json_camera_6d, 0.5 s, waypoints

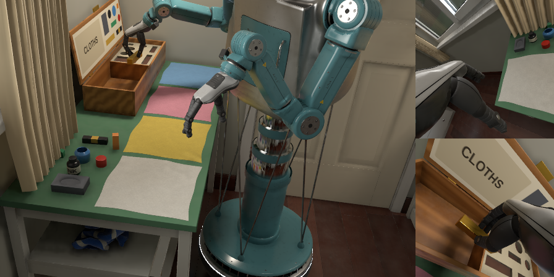R -285 -331 1716, -7 85 52, -97 -18 17, 16, tips 16 32 124, 22 63 125, 5 63 125. L -6 -36 1114, -7 85 52, 77 -28 57, 96, tips 15 12 123, 21 -106 124, 4 -106 125. Base. Camera 1493, 7 -85 -52
{"right": {"position": [-0.285, -0.331, 1.716], "rotation": [-0.237, 0.491, -0.838, -0.969, -0.181, 0.168], "gripper": 0.016, "thumb": [0.016, 0.032, 0.124], "index": [0.022, 0.063, 0.125], "middle": [0.005, 0.063, 0.125]}, "left": {"position": [-0.006, -0.036, 1.114], "rotation": [-0.631, -0.440, 0.638, 0.772, -0.279, 0.571], "gripper": 0.096, "thumb": [0.015, 0.012, 0.123], "index": [0.021, -0.106, 0.124], "middle": [0.004, -0.106, 0.125]}, "base": [0.000, 0.000, 0.000]}

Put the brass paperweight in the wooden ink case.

{"right": {"position": [-0.261, -0.376, 1.807], "rotation": [-0.130, 0.508, -0.851, -0.989, -0.127, 0.076], "gripper": 0.001, "thumb": [0.020, 0.060, 0.112], "index": [0.020, 0.043, 0.117], "middle": [0.005, 0.053, 0.121]}, "left": {"position": [-0.006, -0.036, 1.113], "rotation": [-0.632, -0.440, 0.638, 0.772, -0.279, 0.571], "gripper": 0.096, "thumb": [0.015, 0.012, 0.123], "index": [0.021, -0.106, 0.124], "middle": [0.004, -0.106, 0.125]}, "base": [0.000, 0.000, 0.000]}
